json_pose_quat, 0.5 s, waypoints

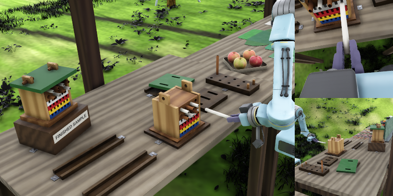R 255 424 111, 90 0 -44, 0 -100 1, 11. Base. Camera -295 1334 771, 64 -60 -47, -71 -70 -8
{"arm": {"position": [0.255, 0.424, 0.111], "rotation": [0.004, 0.849, 0.004, 0.529], "gripper": 0.011}, "base": [0.000, 0.000, 0.000]}

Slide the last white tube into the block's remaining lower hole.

{"arm": {"position": [0.333, 0.429, 0.107], "rotation": [0.003, 0.846, 0.004, 0.534], "gripper": 0.008}}
